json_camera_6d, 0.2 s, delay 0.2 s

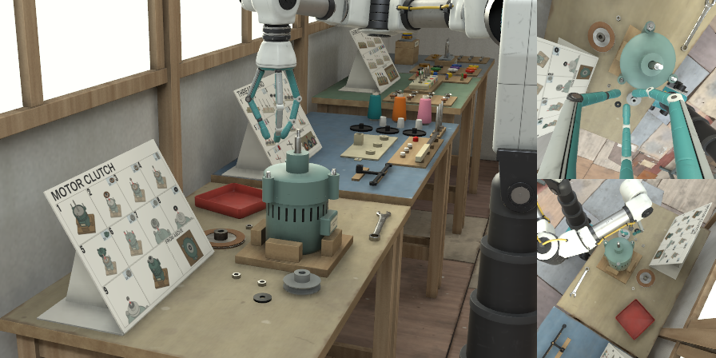R 15 -96 1644, -1 96 29, 92 12 -37, 25, tips 0 -19 200, 16 10 199, -17 10 199. Base. Camera 696, 1 -96 -29
{"arm": {"position": [0.015, -0.096, 1.644], "rotation": [0.385, -0.267, 0.883, 0.923, 0.117, -0.367], "gripper": 0.025, "thumb": [0.000, -0.019, 0.200], "index": [0.016, 0.010, 0.199], "middle": [-0.017, 0.010, 0.199]}, "base": [0.000, 0.000, 0.000]}

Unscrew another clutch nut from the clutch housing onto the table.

{"arm": {"position": [0.024, -0.134, 1.672], "rotation": [0.674, -0.207, 0.709, 0.738, 0.202, -0.643], "gripper": 0.026, "thumb": [0.000, -0.019, 0.200], "index": [0.016, 0.010, 0.199], "middle": [-0.017, 0.010, 0.199]}, "base": [0.000, 0.000, 0.000]}
